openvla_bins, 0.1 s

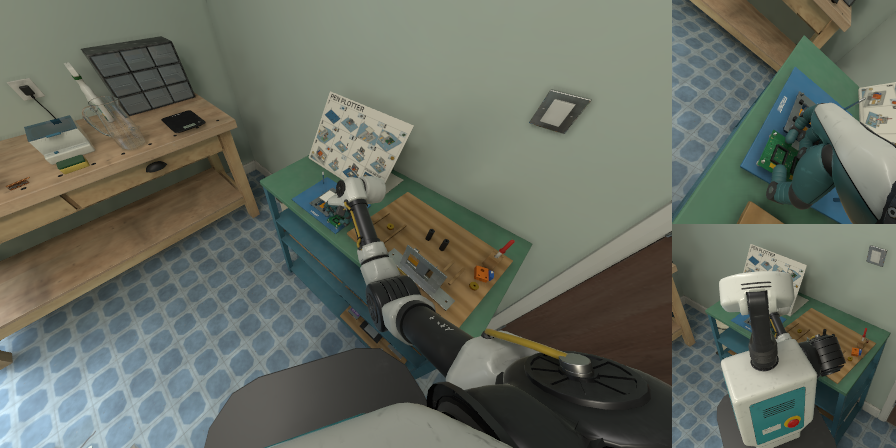R 4 -15 837, -3 66 75, -73 -53 43, 18, tips 17 24 107, 17 69 107, 6 45 63, -10 43 56, -22 42 51. Base. Head -15 48. Camera 655, 1 -65 -76

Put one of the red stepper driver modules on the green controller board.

128 123 122 128 128 128 47 128 128 128 128 128 128 128 128 130 128 128 130 128 128 130 128 128 128 128 128
